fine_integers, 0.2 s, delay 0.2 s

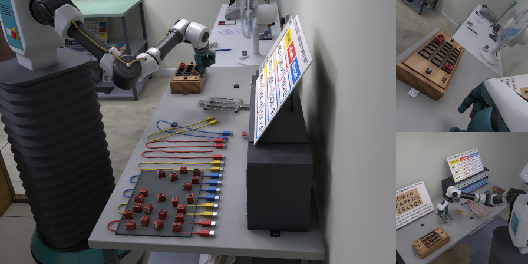R 486 -409 964, 0 0 -100, 83 56 0, 14, tips 15 26 124, 15 67 126, 6 44 74, -10 41 66, -21 39 60. Base. Camera -630 -1589 1570, 59 65 -48, 72 -69 -7
48620,-40915,96392,14739,27700,34,1370,1497,2647,12431,1512,6676,12553,615,4358,7402,-958,4064,6612,-2095,3860,5960,0,0,0

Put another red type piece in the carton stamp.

48546,-41005,96390,14743,27690,51,1403,1516,2633,12429,1494,6654,12551,652,4369,7368,-961,4068,6630,-2067,3857,5951,-1850,-2361,-309
